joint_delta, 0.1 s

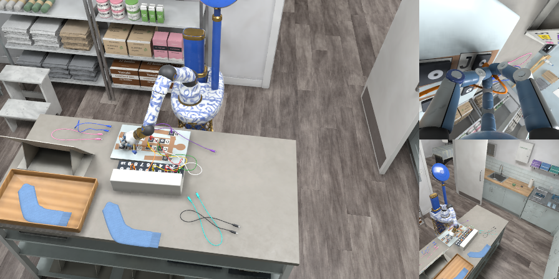R joints 17 42 -4 100 -63 48 127, 486 -342 55, -10 -70 -71, -10 -70 71, 0, tips 0 -4 142, 9 2 145, -10 2 144. Torso joints 527. Base. Camera 1857 306 1796, -64 -6 -76, -11 99 1

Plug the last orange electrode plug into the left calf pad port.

R499509498498498495505530t500519486i467484471m533485471 B500500500
